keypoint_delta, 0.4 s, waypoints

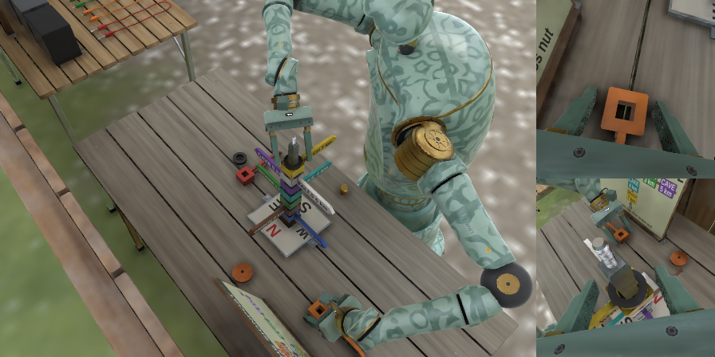R 55 865 682, 13 67 -73, -99 0 -17, 68. L 121 1139 405, -43 76 48, 75 0 66, 67. Base. Camera 1871, -1 81 58, 100 1 0

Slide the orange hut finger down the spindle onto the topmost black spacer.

R500499500499501500499501500 L499500499455500459551500545 B500500500
